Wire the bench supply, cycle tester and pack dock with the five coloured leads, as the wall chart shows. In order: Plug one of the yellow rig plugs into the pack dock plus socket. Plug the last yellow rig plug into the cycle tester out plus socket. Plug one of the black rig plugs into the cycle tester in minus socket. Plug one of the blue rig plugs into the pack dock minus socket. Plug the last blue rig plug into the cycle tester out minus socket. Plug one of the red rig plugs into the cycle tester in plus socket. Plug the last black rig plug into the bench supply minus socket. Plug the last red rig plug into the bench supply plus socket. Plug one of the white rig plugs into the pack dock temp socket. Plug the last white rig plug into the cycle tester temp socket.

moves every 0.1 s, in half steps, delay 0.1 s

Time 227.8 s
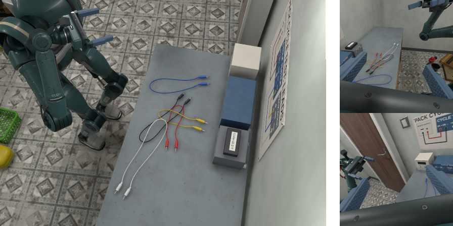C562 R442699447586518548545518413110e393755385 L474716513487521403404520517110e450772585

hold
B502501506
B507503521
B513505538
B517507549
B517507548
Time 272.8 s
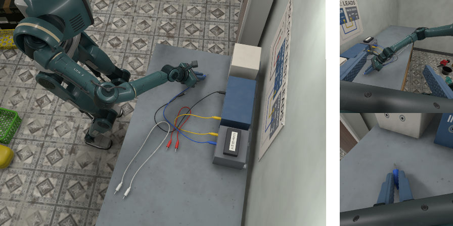C562 R534804465570562536546499411010e436749404 L480716531504521402402520501110e445772598

R495424455500516500500
R490420437500528500500
R486430420502538498500e472478457
R486448406502544498500
R484476398500548500500
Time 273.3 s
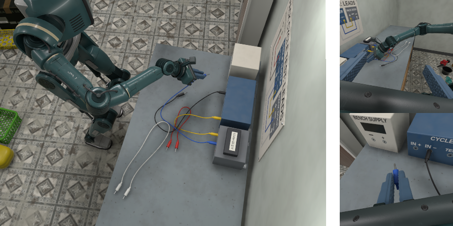C562 R532785451576561521527500404010e431742394 L480716531503521402402520501110e445772598

R484504398500548500500
R485532408500544500500
R488550420500538500500
R501552436498530500500
R515544453498520500500e507514513
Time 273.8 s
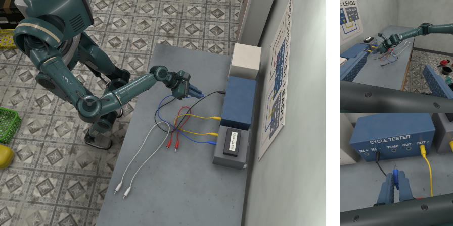C562 R528787425578561489486500401010e423746389 L480716531504521402402520501110e445772598

R531532471500510500500
R540518482
R535512490
R527506495
R514504497
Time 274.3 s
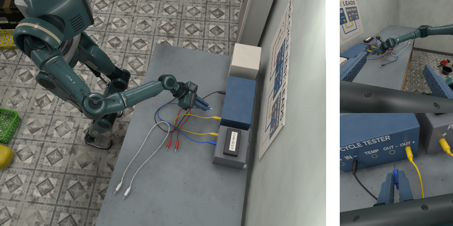C562 R536796417577561481477500403010e428749395 L480716531504521402402520501110e445772598

hold
hold
hold
R504500500
R508502499
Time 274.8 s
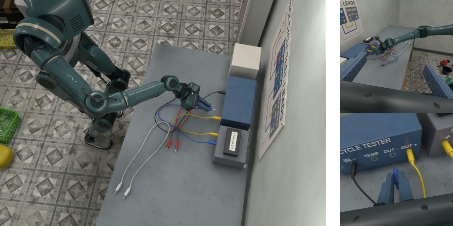C562 R538796417577561481477500403010e429749395 L480716531504521402402520501110e445772598

R514502497
R518502498
R519500496
R517500496
R516498498
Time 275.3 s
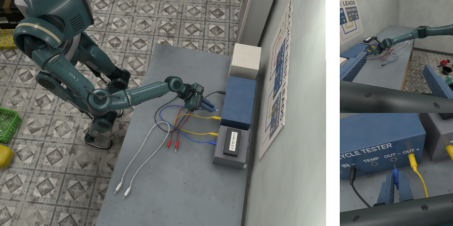C562 R542796416577561481477500403010e431749398 L480716531504521402402520501110e445772598

R514498497
R512500497
R510500497
hold
hold
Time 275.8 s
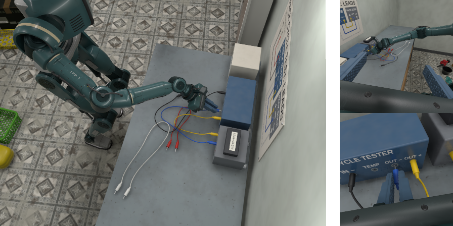C562 R545796415577561481477500403010e433748401 L480716531504521402402520501110e445772598

hold
R506500499
R510500497
R517500496
R521500496
R517500496500500500500
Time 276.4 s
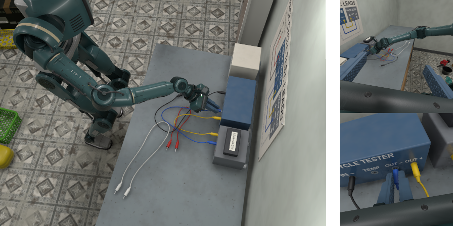C562 R547796415576562481477500403010e435748403 L480716531504521402402520501110e445772598

R519500496
R517500496
hold
hold
R506500499
R504500500
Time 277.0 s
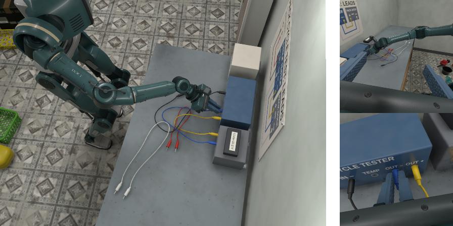C562 R548796415576562481477500403010e436748404 L480716531504521402402520501110e445772598

R500500500
R498500502
hold
hold
R498500502500500500515
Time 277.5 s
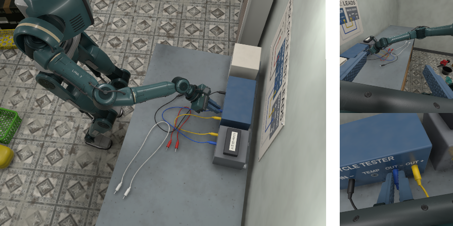C562 R548796415577561481477500403010e436748403 L480716531504521402402520501110e445772598

hold
hold
hold
R498498500
R492490501
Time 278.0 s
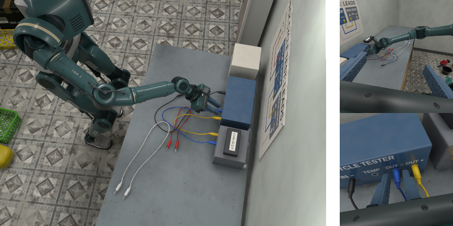C562 R548796415577561481477500403025e435748403 L480716531504521402402520501110e445772598

R483480504
R467462507
R451448511500500500503e471478453
R428450517e458478443
R409462523e449488445
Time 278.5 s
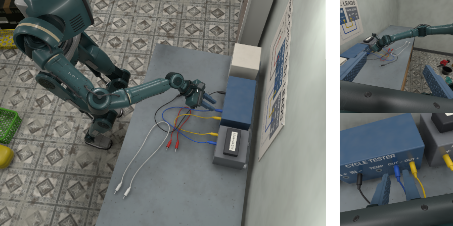C562 R541788416577561481477500403027e431745396 L480716531503521402402520501110e445772598

R407476523e449496452
R420486520e456498463
R444494514e470498477
R467496509
R483500504
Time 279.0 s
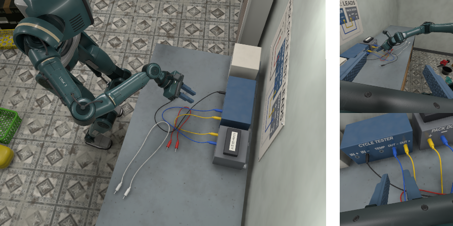C562 R518781422577561482477500403028e418743384 L480716531503521402402520501110e445772598

hold
hold
hold
R500500500 B501502500
B506508500
B512516499
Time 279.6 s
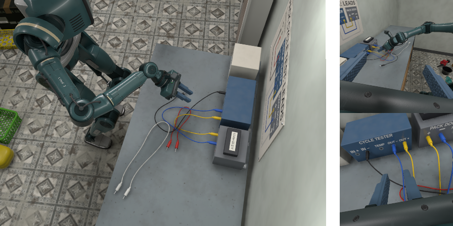C562 R517781423577562482477500403028e419743385 L480716532504521402402520501110e446772599

R504502502500500500500 B517524499
B519529499
B520529500
B519527500
B516523499
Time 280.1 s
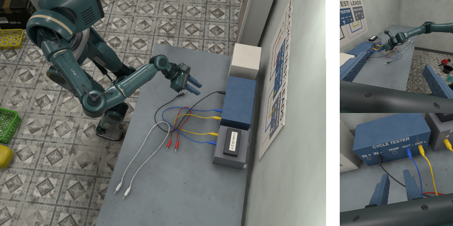C562 R529781432577561481476500403028e429744394 L492716542503521402402520501110e456772608

B511515499
B505506500
hold
hold
hold
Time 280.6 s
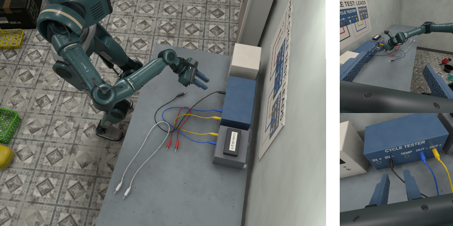C562 R535782438577562481476500403028e436744399 L499716547503521402402520501110e463772613

hold
hold
R497502492500506500500
R492504481500516500500
R485506466500528500500
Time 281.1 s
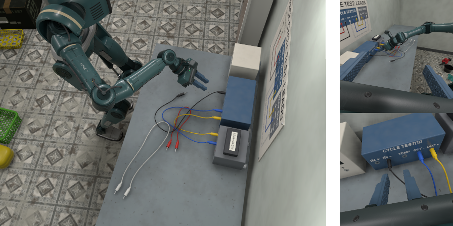C562 R535782436576562479473500404028e436744399 L498716547503521402402520501110e463772613

R481508454500540500500
R475512445502548500500
R474514443502550500500
R474512443500552500500e513504511
R472512443500552500500e519484508
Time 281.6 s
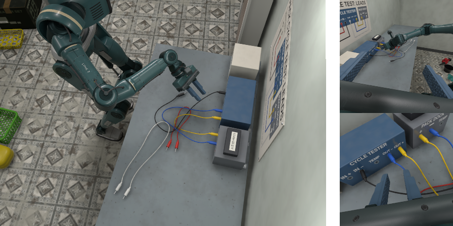C562 R529785423561562451437501422028e437747401 L498716547503521402402520501110e463772613

R472512443500550500500e521474506
R470512445502550502500e523472508
R469512447502552502500e523472510
R469512447502552500500e525472513
R469514447500550500500e521476512
